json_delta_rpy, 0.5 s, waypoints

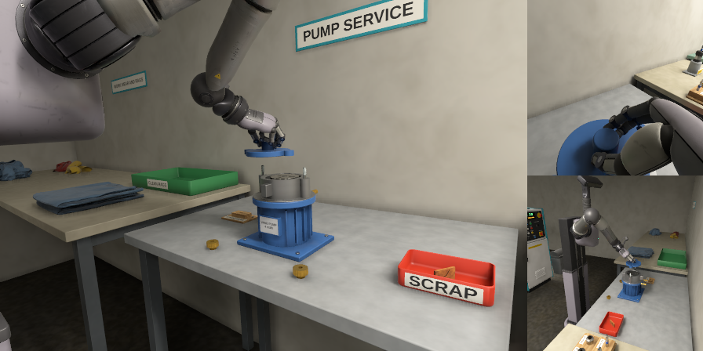R 477 -109 254, 60 35 -72, 50 -87 0, 24, tips 12 20 104, 20 56 106, 5 57 105, -8 36 48. Base. Camera -114 -596 292, 75 64 -15, 64 -76 -5

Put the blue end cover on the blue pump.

{"arm": {"position": {"x": 6.7, "y": -36.5, "z": -15.7}, "rotation": {"roll": -0.1, "pitch": -0.1, "yaw": -0.1}, "grip": 0.11, "thumb": {"thumb_x": 2.8, "thumb_y": 16.2, "thumb_z": -4.1}, "index": {"index_x": -1.1, "index_y": -8.3, "index_z": -2.2}, "middle": {"middle_x": 0.5, "middle_y": -7.4, "middle_z": -2.3}, "ring": {"ring_x": 0.1, "ring_y": -0.8, "ring_z": 0.6}}, "base": {"forward": -0.2, "left": -0.1, "turn_left": 0.0}}
